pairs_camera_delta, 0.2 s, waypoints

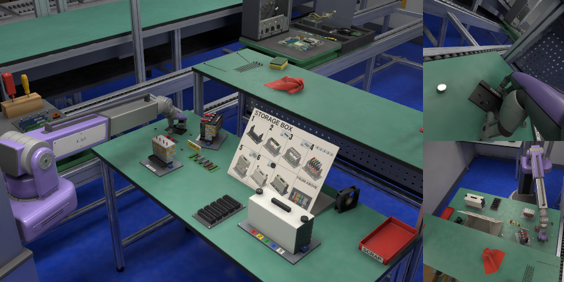R -176 -49 2337, 0 86 51, 50 -45 75, 21, tips 15 18 106, 16 79 105, 6 30 76, -8 30 69, -17 31 61. Base. Camera 1165, 0 -86 -52

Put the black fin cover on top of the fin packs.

position x=+1 y=-6 z=-2 rotation rx=+0.2 ry=+0.0 rz=-0.1 grip=-2 thumb thumb_x=+0 thumb_y=+1 thumb_z=+0 index index_x=+0 index_y=-2 index_z=-1 middle middle_x=+0 middle_y=-1 middle_z=+1 ring ring_x=+0 ring_y=+0 ring_z=-1 little little_x=+1 little_y=+0 little_z=+1 | base forward=+0 left=+0 turn_left=+0.0
